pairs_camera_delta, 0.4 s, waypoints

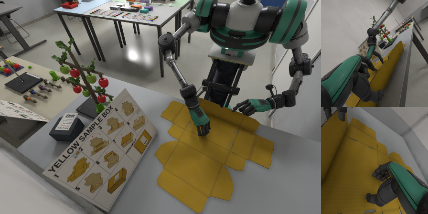R 214 109 811, 6 66 75, 56 60 -57, 51, tips 15 14 124, 21 80 125, 4 80 125, -12 80 121, -28 82 109. L 413 32 795, -54 59 60, 84 31 45, 45, tips 14 -6 121, 15 -88 122, 6 -43 75, -10 -41 66, -21 -39 60. Base. Camera 1497, -6 -66 -75

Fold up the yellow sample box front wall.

R: position x=+0 y=+0 z=+0 grip=+1 thumb thumb_x=+0 thumb_y=+0 thumb_z=+0 index index_x=+0 index_y=+0 index_z=+0 middle middle_x=+0 middle_y=+0 middle_z=+0 ring ring_x=+0 ring_y=+1 ring_z=+0 little little_x=+0 little_y=+0 little_z=+0 | L: position x=-17 y=-5 z=+0 rotation rx=-0.2 ry=-2.4 rz=-3.5 grip=-1 thumb thumb_x=+0 thumb_y=+0 thumb_z=+0 middle middle_x=+0 middle_y=+0 middle_z=+0 ring ring_x=+0 ring_y=+0 ring_z=+0 little little_x=+0 little_y=+0 little_z=+0 | base forward=+0 left=+0 turn_left=+0.0
